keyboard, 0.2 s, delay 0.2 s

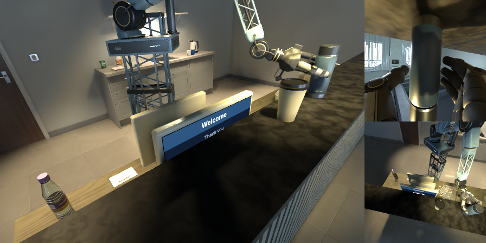R 588 220 780, 88 34 -35, 37 0 93, 79, tips 0 -53 176, 30 50 178, 0 50 178, -30 50 178. Camera 675, -3 48 88, 100 7 0

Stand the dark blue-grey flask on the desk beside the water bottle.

> x28 index 0 -1 0 middle 0 4 0 ring 0 -3 0
